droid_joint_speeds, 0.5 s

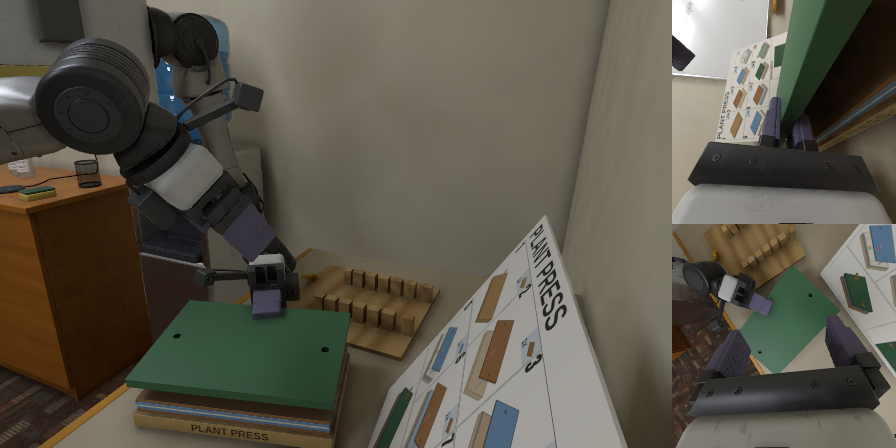R joints 62 17 -62 85 -97 73 -34, 560 45 245, -3 62 -78, 100 2 -2, 94. L joints -3 15 -18 101 70 -16 31, 503 119 78, 83 -55 -9, -6 7 -100, 12. Torso joints 412. Base. Camera 959 -150 392, -72 62 -32, 65 76 0

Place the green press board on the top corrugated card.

[0.00, 0.00, 0.00, 0.00, 0.00, 0.00, 0.00, 0.00, 0.04, 0.09, -0.13, -0.09, 0.30, 0.15, -0.22, 1.00, 0.000, 0.000, 0.000, 0.000]
